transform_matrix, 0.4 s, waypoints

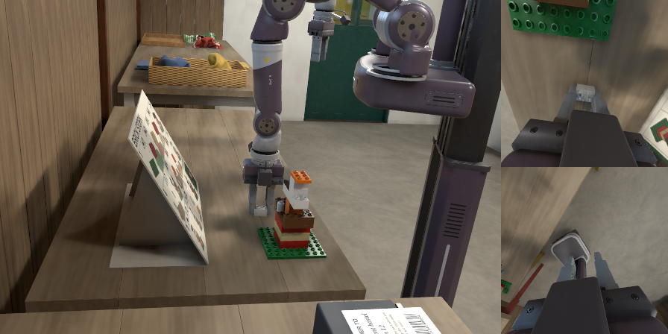R 285 -362 323, 0 0 -100, -33 -94 0, 37. L 334 244 16, 0 0 -100, 95 32 0, 31. Base. Camera 142 1306 525, 19 -92 -35, -97 -23 7
right matrix: 0.943 -0.333 0.005 0.285 -0.333 -0.943 -0.003 -0.362 0.006 0.001 -1.000 0.323; gripper: 0.037
left matrix: -0.318 0.948 -0.001 0.334 0.948 0.318 -0.003 0.244 -0.002 -0.002 -1.000 0.016; gripper: 0.031
base: 0.000 0.000 0.000

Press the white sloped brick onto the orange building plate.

left matrix: -0.318 0.948 -0.001 0.334 0.948 0.318 -0.001 0.245 -0.001 -0.001 -1.000 0.030; gripper: 0.021
